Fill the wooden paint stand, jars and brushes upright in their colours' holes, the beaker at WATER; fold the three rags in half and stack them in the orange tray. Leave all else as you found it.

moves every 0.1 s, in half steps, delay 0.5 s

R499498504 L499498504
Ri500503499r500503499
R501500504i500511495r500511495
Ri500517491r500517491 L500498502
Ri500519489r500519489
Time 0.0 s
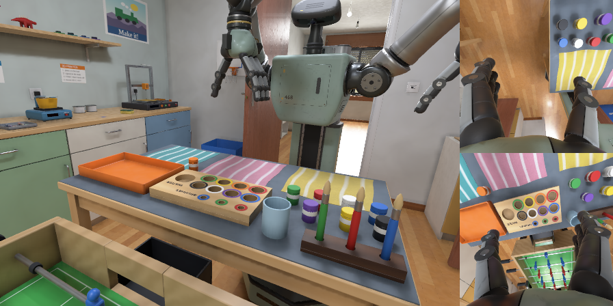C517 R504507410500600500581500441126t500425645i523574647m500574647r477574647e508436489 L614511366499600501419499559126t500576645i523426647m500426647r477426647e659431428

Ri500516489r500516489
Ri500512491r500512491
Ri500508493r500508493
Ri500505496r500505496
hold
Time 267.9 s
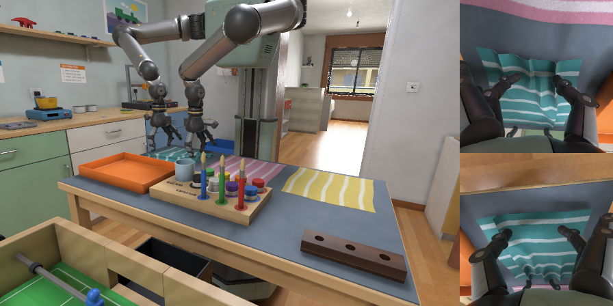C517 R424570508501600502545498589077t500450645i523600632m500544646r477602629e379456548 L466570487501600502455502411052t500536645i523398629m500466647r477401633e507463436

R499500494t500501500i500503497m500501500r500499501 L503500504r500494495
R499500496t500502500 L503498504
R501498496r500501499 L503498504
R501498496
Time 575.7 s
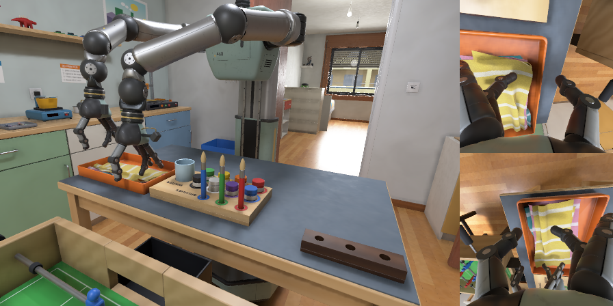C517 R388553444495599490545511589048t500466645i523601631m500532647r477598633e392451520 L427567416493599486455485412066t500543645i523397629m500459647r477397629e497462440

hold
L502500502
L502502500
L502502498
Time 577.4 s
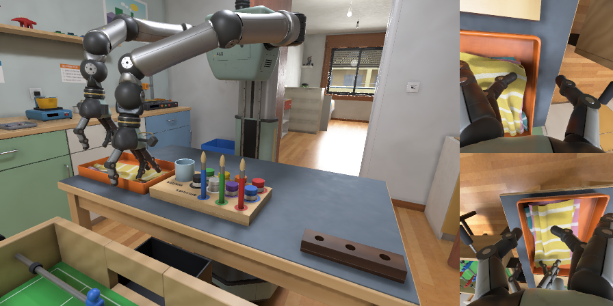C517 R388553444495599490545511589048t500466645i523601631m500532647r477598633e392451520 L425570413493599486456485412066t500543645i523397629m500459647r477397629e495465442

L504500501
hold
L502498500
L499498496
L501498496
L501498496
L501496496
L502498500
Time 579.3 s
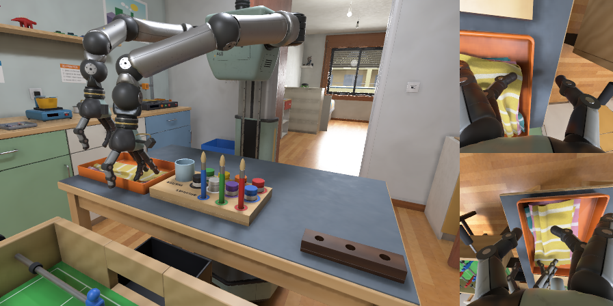C517 R388553444495599490545511589048t500466645i523601631m500532647r477598633e392451520 L424570411493599486455485412066t500543645i523397629m500459647r477397629e493466444

L515498521
L512498518
L509502514
L508506509
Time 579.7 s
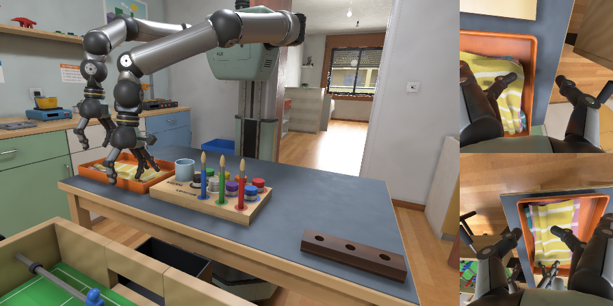C517 R388553444495599490545511589048t500466645i523601631m500532647r477598633e392451520 L425569412493599486456484412066t500543645i523397629m500459647r477397629e495464443

L505506505
L503504504
L502502502
L504502501
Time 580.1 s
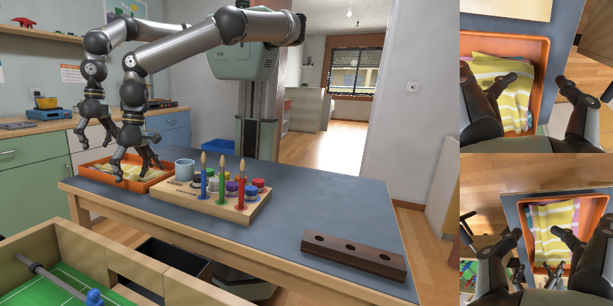C517 R388553444495599490545511589048t500466645i523601631m500532647r477598633e392451520 L427569417493599486455484412066t500543645i523397629m500459647r477397629e498463439

hold
hold
hold
L502498502
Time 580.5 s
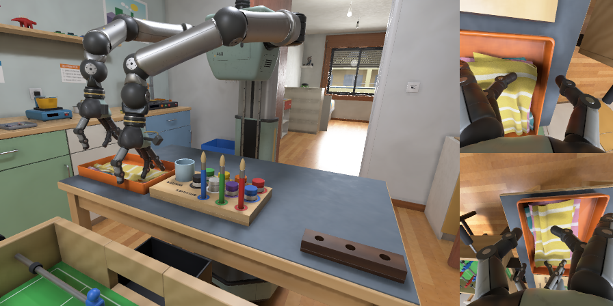C517 R388553444495599490545511589048t500466645i523601631m500532647r477598633e392451520 L427570417493599486456484412066t500543645i523397629m500459647r477397629e498464439

L502500498
L499500496
L499498496
L499498496
L501498496
L502498498
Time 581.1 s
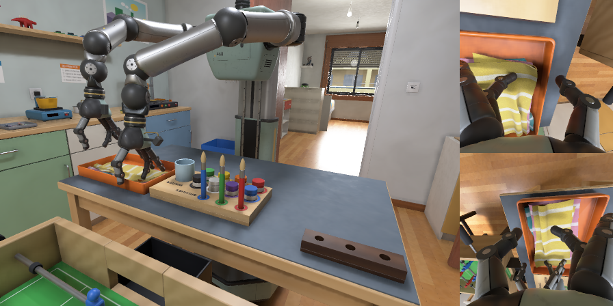C517 R388553444495599490545511589048t500466645i523601631m500532647r477598633e392451520 L428571417493599486456484412066t500543645i523397629m500459647r477397629e498464439

L502498498
hold
hold
L502498502
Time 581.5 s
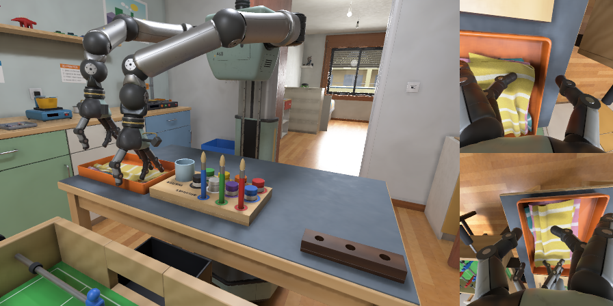C517 R388553444495599490545511589048t500466645i523601631m500532647r477598633e392451520 L427571416493599486456485412066t500543645i523397629m500459647r477397629e497464440

hold
hold
hold
L502494502
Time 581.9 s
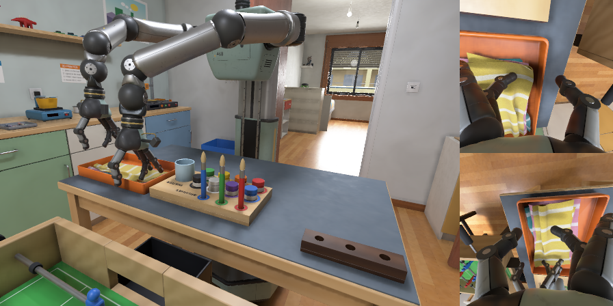C517 R388553444495599490545511589048t500466645i523601631m500532647r477598633e392451520 L426571415493599486456485412066t500543645i523397629m500459647r477397629e496465441

L502488502
L503484504
L503484504
L503488504
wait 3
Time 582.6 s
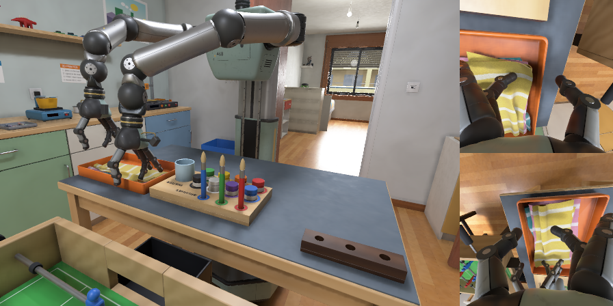C517 R388553444495599490545511589048t500466645i523601631m500532647r477598633e392451520 L426570415493599486455484412066t500543645i523397629m500459647r477397629e496464441

L503496504t500499500m500501500
L501494506502500500500t500495500m500505500
L500492510t500492500m500508500
L499490513504500499500t500489500m500510500
